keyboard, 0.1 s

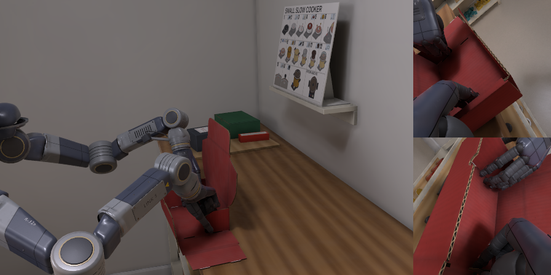R -30 541 1025, 36 93 -8, 7 6 100, 0, tips 11 35 125, 18 45 123, 6 45 62, -10 43 55, -22 42 51. L -109 535 1238, -2 99 15, -25 -15 96, 96, tips 15 12 123, 21 -98 126, 4 -106 125, -12 -107 122, -28 -105 102. Base. Camera 1421, -2 28 96, 100 6 0

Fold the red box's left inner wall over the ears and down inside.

L> index 0 -1 0
